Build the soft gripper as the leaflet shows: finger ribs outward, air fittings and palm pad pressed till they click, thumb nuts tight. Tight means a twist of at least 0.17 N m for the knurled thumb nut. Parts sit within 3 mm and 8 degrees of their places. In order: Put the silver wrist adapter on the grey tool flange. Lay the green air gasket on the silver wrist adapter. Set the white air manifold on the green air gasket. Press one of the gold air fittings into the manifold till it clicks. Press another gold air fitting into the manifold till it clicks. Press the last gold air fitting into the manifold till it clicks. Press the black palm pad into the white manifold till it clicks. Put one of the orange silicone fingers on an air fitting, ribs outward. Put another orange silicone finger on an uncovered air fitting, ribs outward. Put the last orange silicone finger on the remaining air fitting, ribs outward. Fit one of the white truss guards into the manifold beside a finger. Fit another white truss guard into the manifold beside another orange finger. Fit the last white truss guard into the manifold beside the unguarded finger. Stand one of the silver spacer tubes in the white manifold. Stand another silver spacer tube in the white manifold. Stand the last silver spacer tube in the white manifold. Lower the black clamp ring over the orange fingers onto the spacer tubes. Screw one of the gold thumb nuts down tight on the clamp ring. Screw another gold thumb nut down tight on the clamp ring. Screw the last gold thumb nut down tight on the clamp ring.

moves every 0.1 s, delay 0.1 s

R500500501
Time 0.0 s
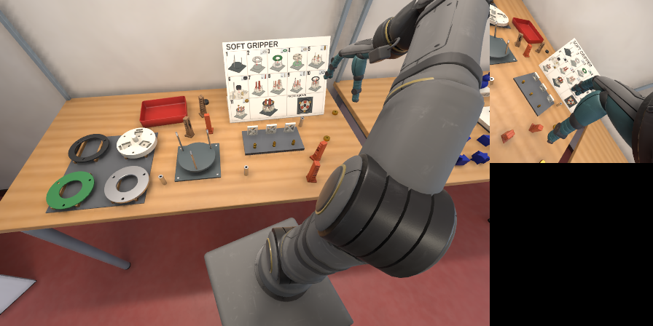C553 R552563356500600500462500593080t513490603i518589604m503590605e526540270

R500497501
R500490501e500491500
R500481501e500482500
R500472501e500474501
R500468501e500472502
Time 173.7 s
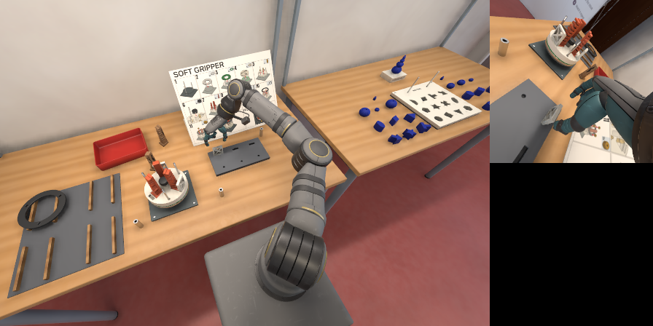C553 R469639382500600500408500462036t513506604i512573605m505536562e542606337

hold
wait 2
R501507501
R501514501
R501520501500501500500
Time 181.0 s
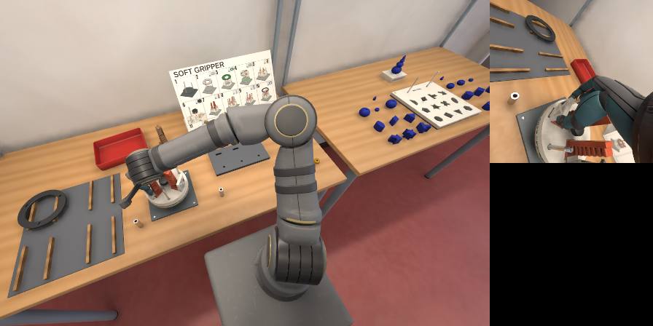C553 R420631327501600498421502562023t513515604i513562605m505538553e517560323

R501508501500501500500
hold
hold
hold
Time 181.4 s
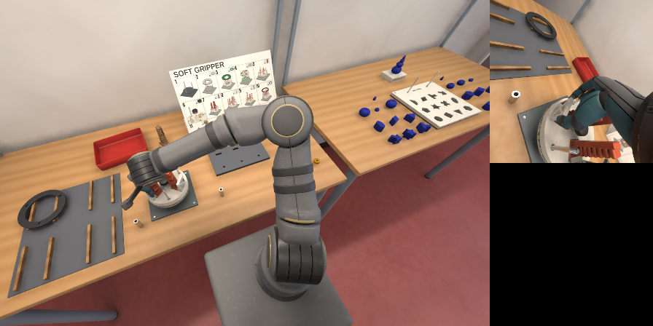C553 R420634327501600498422502562023t513515604i513562605m505538553e516561323

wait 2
Rt500505500i500495500
Rt500501500i500500501
Rt500499500i500501500
Rt500498500i500501500
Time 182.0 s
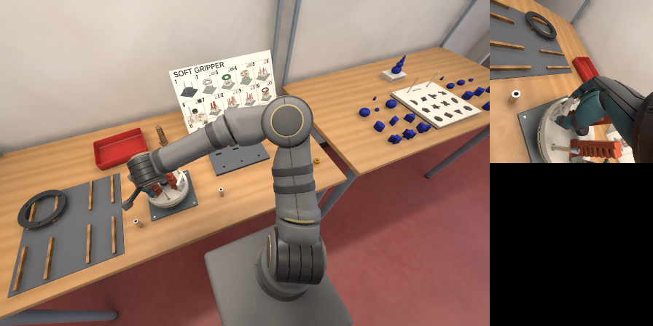C553 R420634327501600498422502562024t513514604i512563606m505538553e516561323

Rt500498500i500502499
Rt500497500i500503500
Rt500495500i500506500m500499504
Rt500496500m500499506
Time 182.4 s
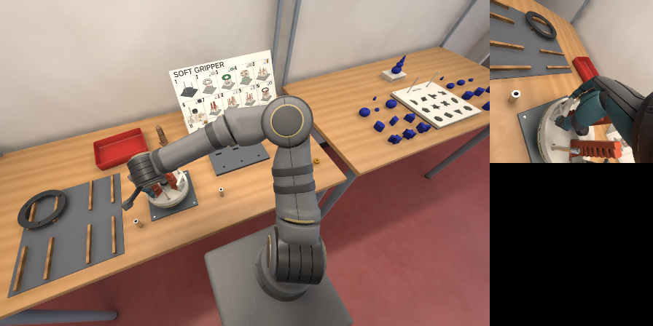C553 R420634327502600498422502562027t513512604i512566605m505538553e516561323

Rm500499507
Rm500500505
Rm500500504
hold
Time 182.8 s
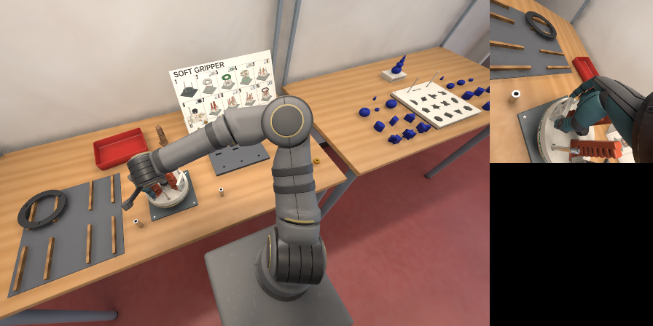C553 R420634327502600498422502562032t513508604i512570605m505536560e516561323

R500494500
R500485500e505499500
R500475500
R501469501
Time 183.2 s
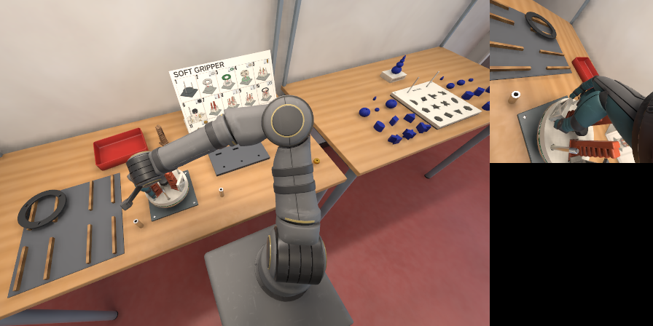C553 R420633327502600498422503562033t513508604i512570605m505536562e516561323

R501467501
R501467500
R501472500
hold
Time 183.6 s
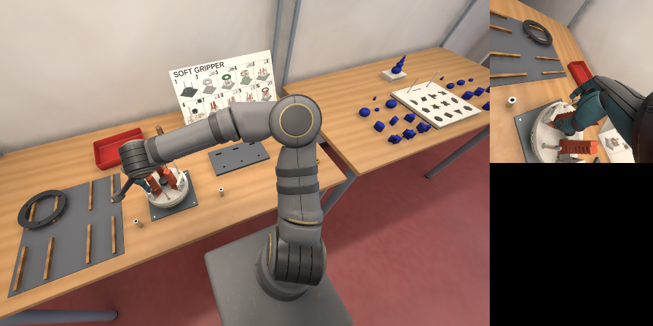C553 R420623327501600498422502562033t513508604i512570605m505536562e519559322

hold
R500497501
hold
hold
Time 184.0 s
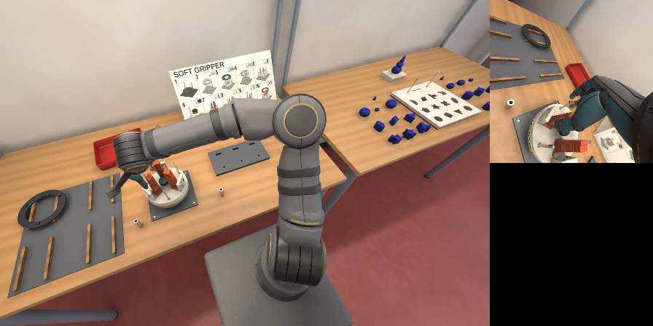C553 R420618327501600498422502562033t513508604i512570605m505536562e519558321

hold
Rt500498500i501503500m500500504
Rt500492501i503509501m499504520
Rt500486500i505515500m499524537
Rt500484499i505515499m500544538
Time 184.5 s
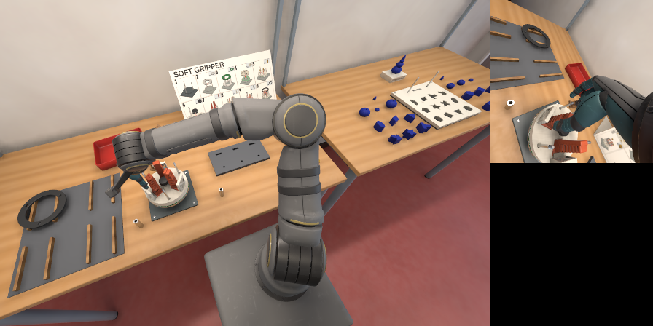C553 R420618327502600498422502562040t512504605i514576606m505537573e519558321

Ri505510498m501545524
Rm501534508
Rm501517500
hold
